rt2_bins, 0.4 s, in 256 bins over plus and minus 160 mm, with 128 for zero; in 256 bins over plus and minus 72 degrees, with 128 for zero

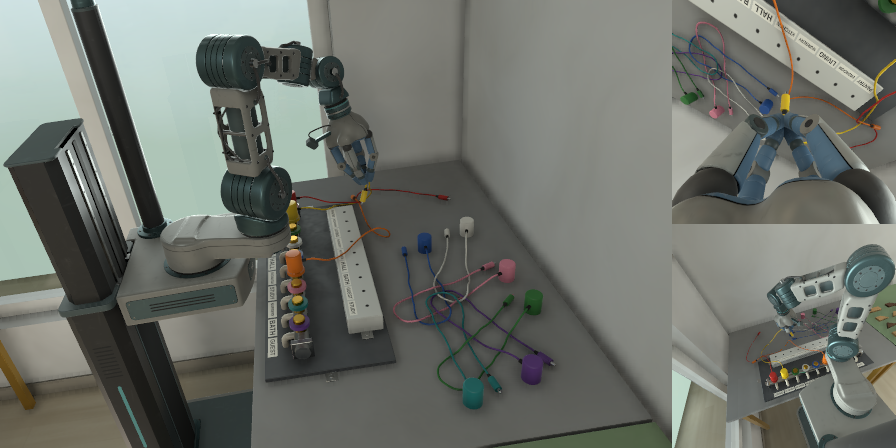R 469 115 204, 25 -13 -96, 29 95 -5, 1, tips 0 -9 161, 10 0 162, 0 11 160, -11 0 161. Base. Camera 291 -1046 782, 7 85 -52, 98 -14 -10

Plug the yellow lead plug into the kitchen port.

0 90 81 115 153 114 88 255 128 128 128 128 128 128 128 128 128 128 128 128 128 128 128
